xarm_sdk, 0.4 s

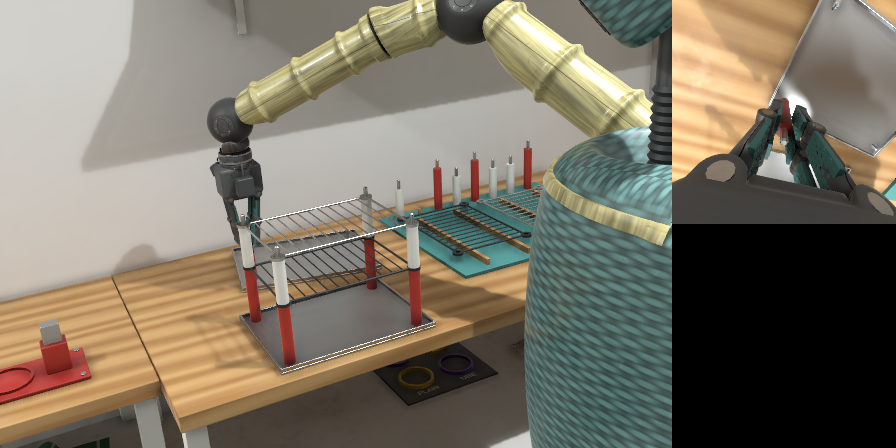R 827 166 114, 0 -1 -100, -20 -98 1, 15. Base. Camera -422 780 651, 78 -52 -36, -58 -81 -8
arm.set_servo_cartesian([826.9, 166.2, 113.8, 179.4, -0.1, -11.5])
arm.set_gripper_position(116)
base.move(0.0, 0.0, 0.0)

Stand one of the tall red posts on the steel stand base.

arm.set_servo_cartesian([826.3, 166.1, 98.3, 179.3, -0.1, -11.5])
arm.set_gripper_position(0)
